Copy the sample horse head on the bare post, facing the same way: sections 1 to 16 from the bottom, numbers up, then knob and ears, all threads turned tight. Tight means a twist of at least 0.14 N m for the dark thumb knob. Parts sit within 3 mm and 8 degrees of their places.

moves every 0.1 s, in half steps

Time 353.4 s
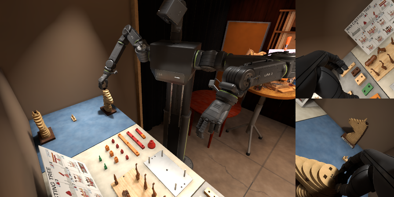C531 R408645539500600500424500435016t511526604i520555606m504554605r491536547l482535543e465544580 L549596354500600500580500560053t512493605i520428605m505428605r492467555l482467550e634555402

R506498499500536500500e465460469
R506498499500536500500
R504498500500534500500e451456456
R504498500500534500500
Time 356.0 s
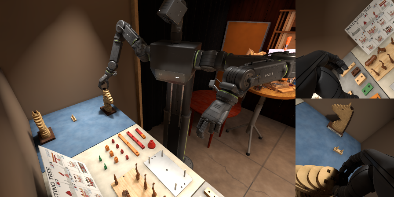C531 R408645539500600500409500459027t514520605i520559605m505559605r491535548l481534545e455535570 L549596354500600500580500560053t512493605i520428605m505428605r492467555l482467550e634554402

hold
Rr501499503l501500501
Rl501500501
Rr500499503l501500501
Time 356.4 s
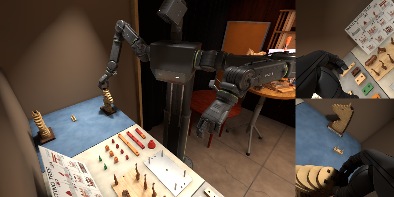C531 R408645539500600500409500459027t513519605i520559605m505559605r492534553l482533547e454534570 L549596354500600500580500560053t512493605i520428605m505428605r492467555l482467550e634554402

Rl500500501
Rl500500501
Rr500500501l500500501
Rl500500501
hold
R500500500
Rl501500501
hold
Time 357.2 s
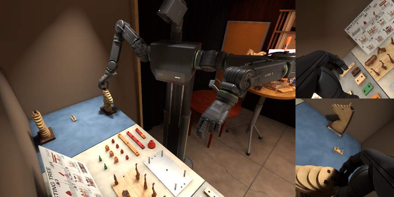C531 R408645539500600500409500459027t513519605i520559605m505559605r492533555l482533550e454534570 L549596354500600500580500560053t512493605i520428605m505428605r492467555l482467550e634554402

hold
R500498500498470501500
R499498503500440500500
R499498507502412499500e620628601
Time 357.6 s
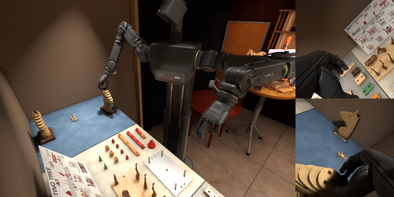C531 R407644538500600499418499443027t513519605i520559605m505559605r492533555l482533550e458538574 L549596354500600500580500560053t512493605i520428605m505428605r492467555l482467550e634554402

R502502510502394499500e615666590
R504502509500382500500e575668557
R503502503498372501500e513636520
R499498498498384501500t500505500m501495500
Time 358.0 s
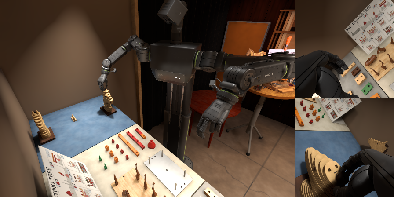C531 R408645540500600501469500405027t513519605i520559605m505559606r492533555l482533550e472563586 L549596355500600500580500560053t512493605i520428605m505428605r492467555l482467550e634555402

R497496497497422499500m501499500
Rt500505500
Rt500504500
R504498500500496500500t500503499i500497500m500496499
